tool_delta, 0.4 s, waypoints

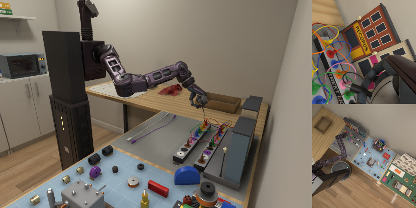R 209 321 829, -1 96 -27, 98 -4 -19, 2, tips 15 28 90, 16 47 92, 5 38 53, -9 36 47, -18 35 43. Base. Camera 490, 1 35 94, 100 -3 0

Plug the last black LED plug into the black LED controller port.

R433495505496465496498t501508497i500492496m500500500r500500500l500500500 B500500500
